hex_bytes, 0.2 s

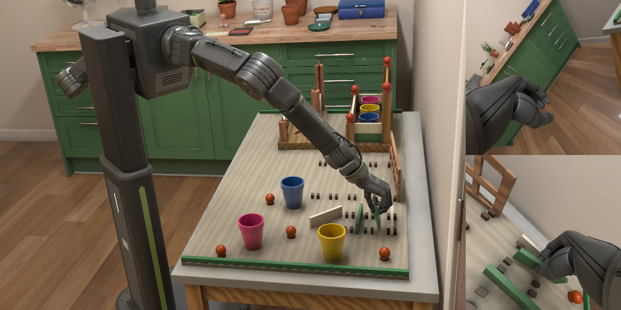R 309 841 1360, 0 100 -1, 98 0 -20, 4, tips 12 29 105, 17 45 105, 4 47 105, -8 34 55, -18 33 50. L -404 731 2310, -2 100 2, -53 1 -85, 16, tips 12 -25 105, 20 -53 106, 5 -54 105, -8 -34 56, -18 -33 50. Base. Camera 910, -4 43 90, 99 10 0

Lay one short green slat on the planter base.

8027FA7A5800800800FFF7FF80F800800800800800800800800800800800800800800800800800800800CED800800800800800800800800800800800800800800800800800800
